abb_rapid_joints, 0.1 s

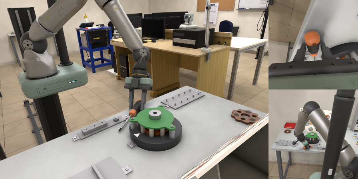R joints -51 49 -15 100 -31 38 -54, 513 256 19, 30 -39 -87, 85 52 7, 41. Torso joints 571. Base. Camera 1055 -118 389, -76 51 -40, 58 81 -6
MoveAbsJ [-51.2,48.9,-14.7,100.0,-30.7,38.0,-53.7], vmax, fine, tool0;
g_MoveTo 40.6;
Set_torso [570.8];
Set_base [0.0,0.0,0.0];

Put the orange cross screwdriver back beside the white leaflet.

MoveAbsJ [-40.6,41.6,-8.8,111.1,-29.4,15.3,-58.0], vmax, fine, tool0;
Set_base [-0.2,0.0,0.0];
